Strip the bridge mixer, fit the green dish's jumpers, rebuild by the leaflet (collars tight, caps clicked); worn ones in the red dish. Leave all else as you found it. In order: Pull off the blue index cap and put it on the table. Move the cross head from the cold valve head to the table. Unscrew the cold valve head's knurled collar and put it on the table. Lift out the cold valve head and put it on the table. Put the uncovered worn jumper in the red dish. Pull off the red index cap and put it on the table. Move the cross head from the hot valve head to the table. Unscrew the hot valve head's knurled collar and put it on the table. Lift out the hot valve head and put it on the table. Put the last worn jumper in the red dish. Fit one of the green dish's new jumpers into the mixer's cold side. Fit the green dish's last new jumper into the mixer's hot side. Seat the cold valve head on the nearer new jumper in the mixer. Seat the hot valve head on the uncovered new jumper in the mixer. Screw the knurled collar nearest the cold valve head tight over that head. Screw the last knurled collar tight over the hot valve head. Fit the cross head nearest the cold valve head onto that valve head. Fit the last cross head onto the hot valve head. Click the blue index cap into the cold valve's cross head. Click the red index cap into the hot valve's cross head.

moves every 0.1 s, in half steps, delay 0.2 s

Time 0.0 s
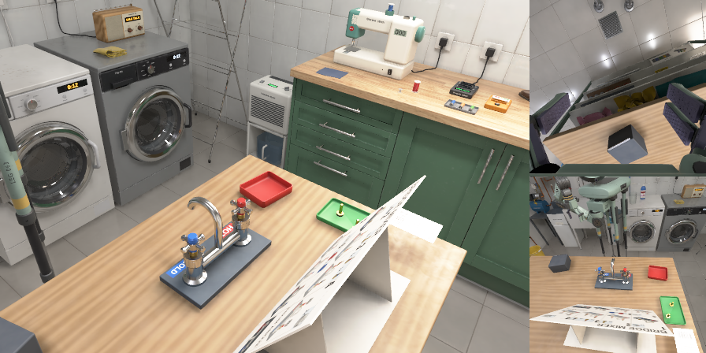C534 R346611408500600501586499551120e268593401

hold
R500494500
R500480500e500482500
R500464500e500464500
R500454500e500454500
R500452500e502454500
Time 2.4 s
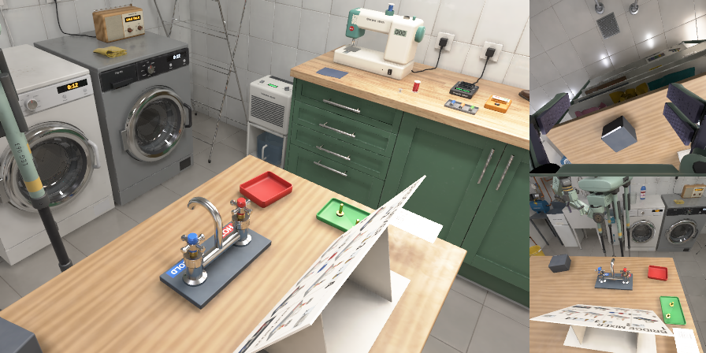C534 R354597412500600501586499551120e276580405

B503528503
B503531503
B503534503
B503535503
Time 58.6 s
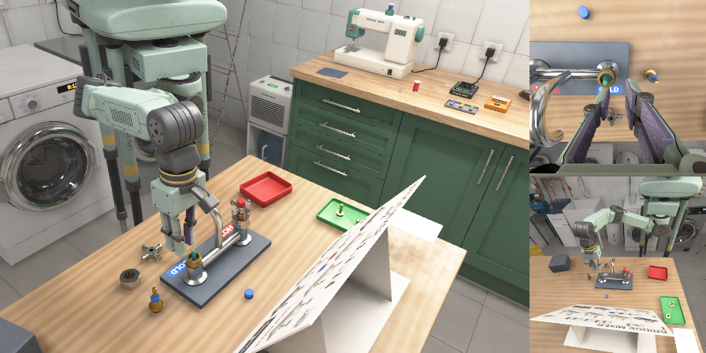C534 R469636398500600499440499420022e411595465

hold
hold
R500502500
R500504500
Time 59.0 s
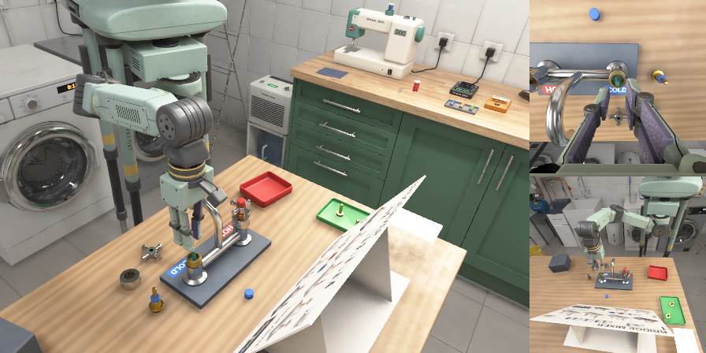C534 R471635400500600500440500420022e411594465

R500514500
R500524500
R500532500
R500530500
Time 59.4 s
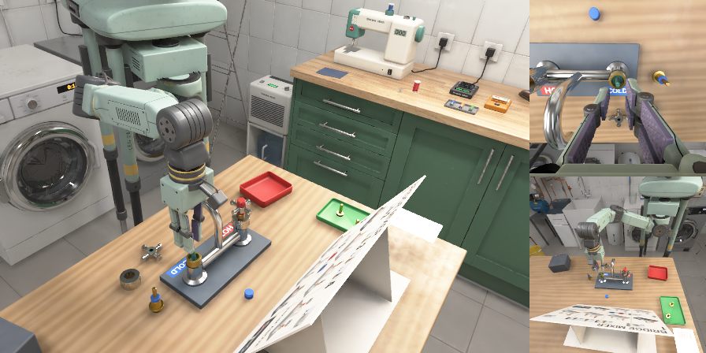C534 R471637400500600500440500420022e411595465

R500524500
R500514500
R500506500
hold
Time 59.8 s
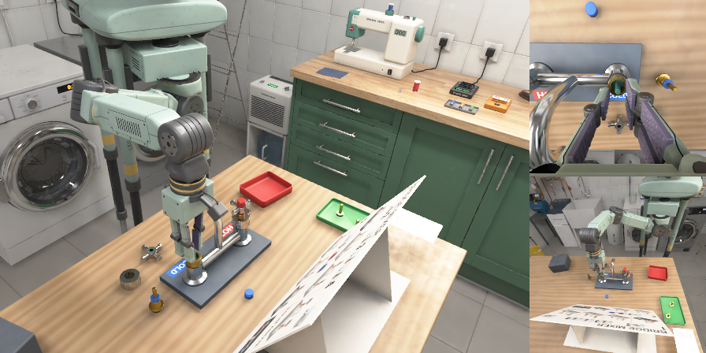C534 R472643400500600500440500420022e409597464

hold
R500500500500502500478
hold
R500500500500500500500
hold
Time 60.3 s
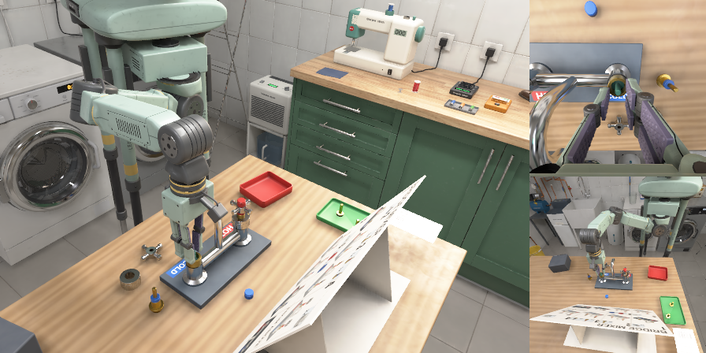C534 R472643400500600500440500420022e409597464

hold
hold
hold
hold
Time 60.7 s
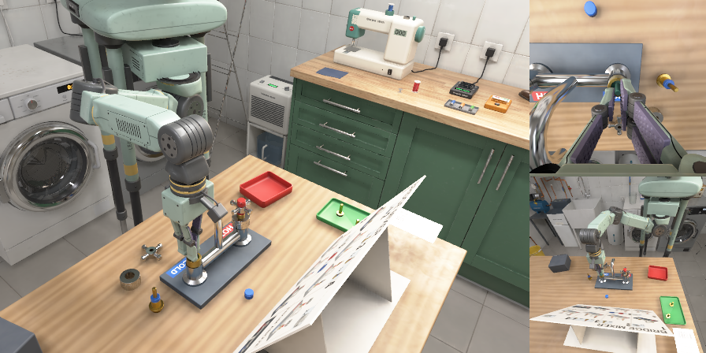C534 R472643400500600500440500420007e409597464

hold
hold
R500482500
R500462502
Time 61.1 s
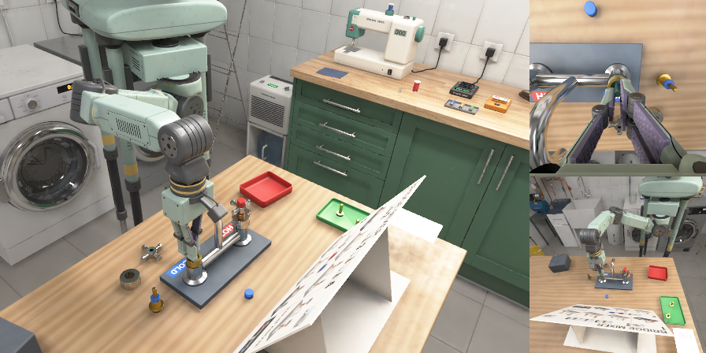C534 R472643400500600500440500420007e409597464

R504436509
R511418520
R521410540
R529416557
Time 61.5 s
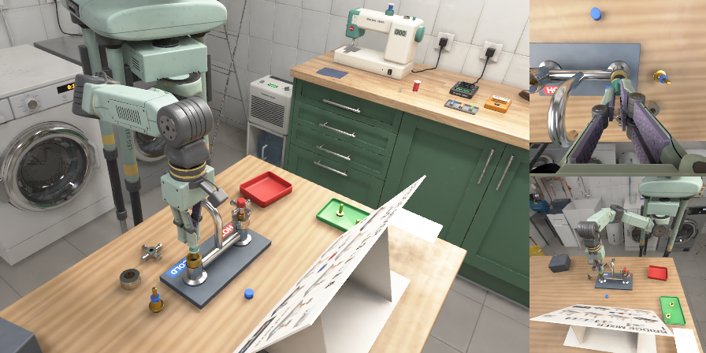C534 R472633401500600500440500420007e411594465

R536434567e506472515
R538456575e498490507
R542492582
R546518591
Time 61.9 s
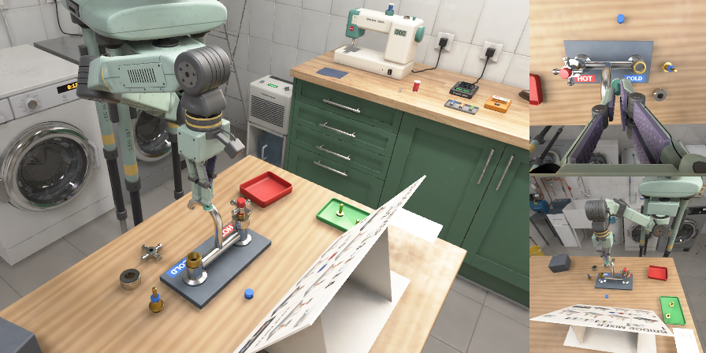C534 R479617414500600499440499420007e413586469

R546536591e485524491
R546546589e490534484
R546550589
R545546588
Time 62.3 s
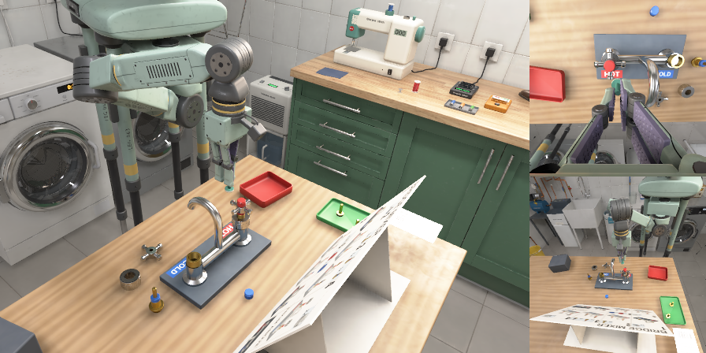C534 R488621434500600499440499420007e410586470

R546548591e508520483
R546548589e518532473
R545548586e523522478
R545546588e530512482
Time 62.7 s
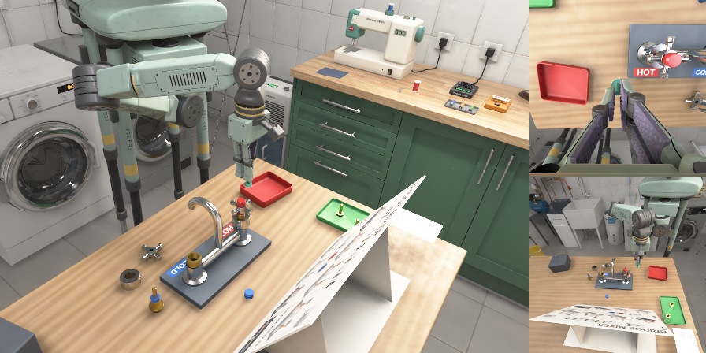C534 R498631453499600499440499420007e411590467

R546546589e543526473
R545544586e544526472
R540540574e541512481
R532532562e536502489
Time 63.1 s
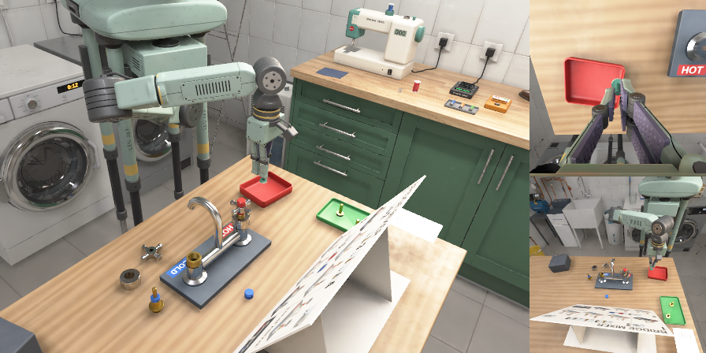C534 R507641472499600500440499420007e418594462

R521522542e529506491
R513514526e518514489
R505506511501500498500e509514494
hold
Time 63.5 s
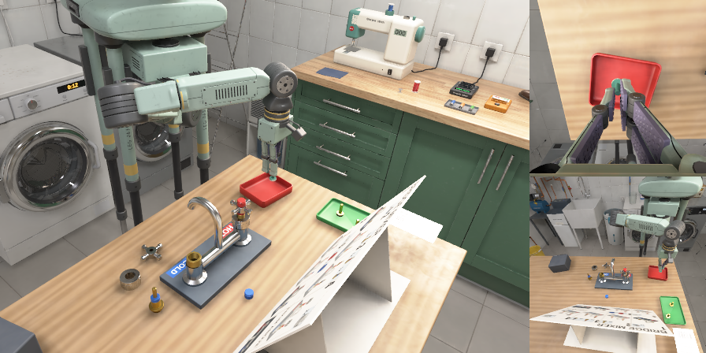C534 R513647484499600500440499420007e427596459

R500500500
hold
R500502500
R500510506
R499522511
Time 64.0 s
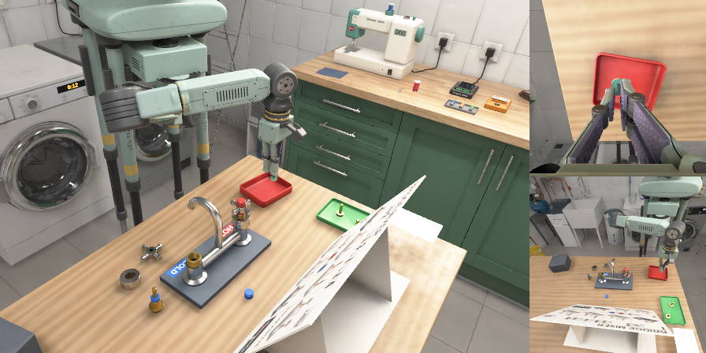C534 R514648485500600500440500420007e428598458

R498530509
R499534502
R500530500
R500524500
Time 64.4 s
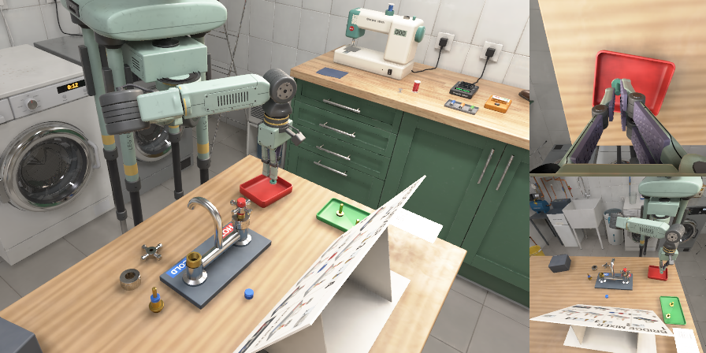C534 R513654486500600500440500420007e428600457

R500516500
R500510500500500500512
hold
hold
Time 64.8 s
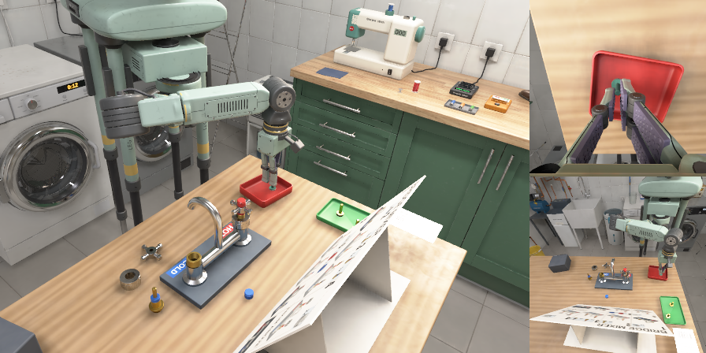C534 R513657486500600500440500420008e428601457

hold
hold
hold
R500484498
R499466496500500500513
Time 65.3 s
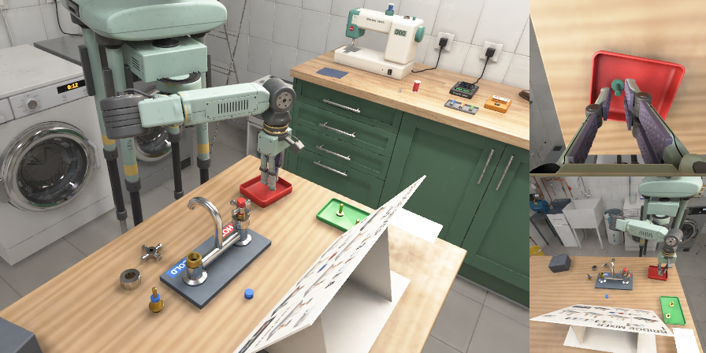C534 R513658486500600500440500420019e428601457

R493450481
R486444460
R475444434
R470448415
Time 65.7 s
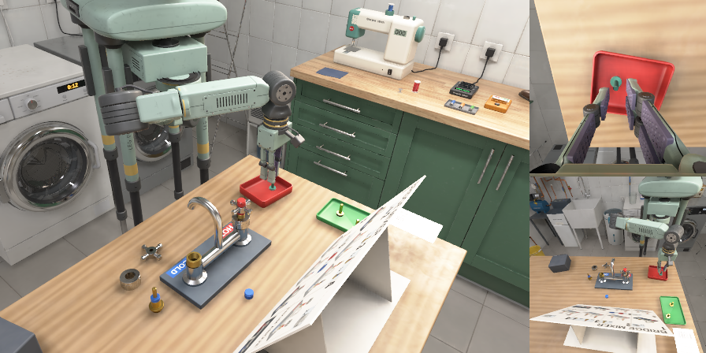C534 R513651485500600500440500420027e427599458

R468454407
R468454407
R466452406
R466452406
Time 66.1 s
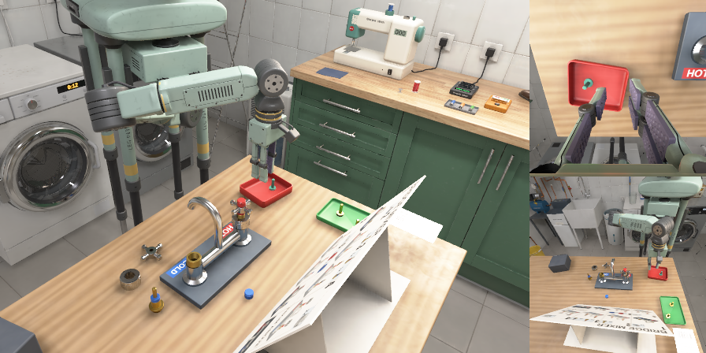C534 R507640468501600501440501420032e419599460

R467456405
R468462409
R470472415
R476486430
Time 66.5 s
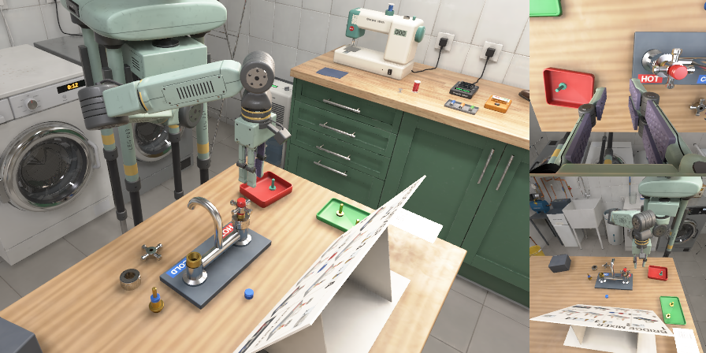C534 R500629447501600501440501420032e415598461

R483496451497500503500
R490500469
R496500484
hold
